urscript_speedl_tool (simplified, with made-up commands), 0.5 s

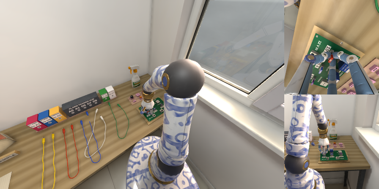R 42 629 406, 3 100 -1, -55 2 84, 2, tips 0 -10 146, 7 6 146, -4 6 143. Camera 1538, 0 73 69, 100 0 0

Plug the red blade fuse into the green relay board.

speedl(in_tool([0.000, -0.001, 0.000, 0.00, 0.05, 0.00]), a=5)
rq_move(255)
set_thumb([0.000, 0.007, -0.004])
set_index([-0.010, -0.006, -0.008])
set_middle([0.010, -0.005, -0.007])
